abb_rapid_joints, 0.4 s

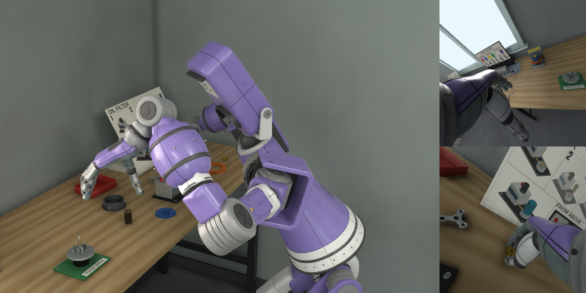R joints 90 105 -91 83 84 -25 26, 346 -684 15, 0 0 -100, 80 -60 0, 21, tips 15 26 125, 24 61 126, 6 64 125, -10 40 66. L joints 135 67 -55 108 86 -105 38, 463 308 380, 0 0 -100, -100 0 0, 96, tips 15 12 123, 21 -106 124, 4 -106 125, -13 -107 122. Torso joints 359. Base. Camera 297 1460 933, -6 -93 -36, -100 6 1
T_ROB_R: MoveAbsJ [90.3,104.6,-90.9,83.5,84.2,-25.1,26.5], vmax, fine, tool0;
T_ROB_R: g_MoveTo 21.1;
T_ROB_R: Set_thumb [14.9,26.3,124.5];
T_ROB_R: Set_index [23.9,61.1,126.1];
T_ROB_R: Set_middle [6.4,63.5,125.5];
T_ROB_R: Set_ring [-10.3,40.4,65.9];
T_ROB_L: MoveAbsJ [135.2,67.2,-55.1,108.2,85.7,-105.2,37.8], vmax, fine, tool0;
T_ROB_L: g_MoveTo 96.0;
T_ROB_L: Set_thumb [15.1,12.0,123.1];
T_ROB_L: Set_index [21.1,-105.7,124.2];
T_ROB_L: Set_middle [4.0,-106.2,125.3];
T_ROB_L: Set_ring [-12.5,-106.9,121.5];
Set_torso [359.4];
Set_base [0.0,0.0,0.0];

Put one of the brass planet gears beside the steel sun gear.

T_ROB_R: MoveAbsJ [90.6,105.5,-89.6,84.2,84.6,-26.7,25.8], vmax, fine, tool0;
T_ROB_R: g_MoveTo 3.6;
T_ROB_R: Set_thumb [16.0,38.5,122.0];
T_ROB_R: Set_index [22.9,57.2,124.0];
T_ROB_R: Set_middle [6.4,57.3,123.5];
T_ROB_R: Set_ring [-10.3,40.4,62.0];
